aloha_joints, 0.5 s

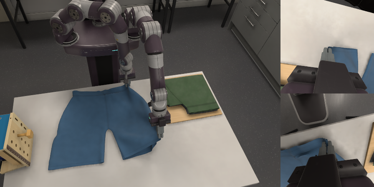R joints -59 46 22 102 12 7 -133, 243 128 45, 0 5 -100, -1 100 5, 8. L joints 4 54 13 73 0 12 -1, 653 229 133, 46 3 -89, 6 -100 0, 3. Torso joints 731. Base. Camera 1116 -8 1139, -58 15 -80, 18 98 5
[0.066, 0.940, 0.232, 1.271, 0.004, 0.214, -0.009, 0.03, -1.035, 0.811, 0.380, 1.788, 0.217, 0.117, -2.328, 0.09, 0.731, 0.000, 0.000, 0.000]

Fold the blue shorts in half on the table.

[0.063, 0.918, 0.229, 1.282, -0.001, 0.229, -0.001, 0.03, -1.034, 0.802, 0.374, 1.797, 0.204, 0.124, -2.316, 0.05, 0.731, 0.000, 0.000, 0.000]
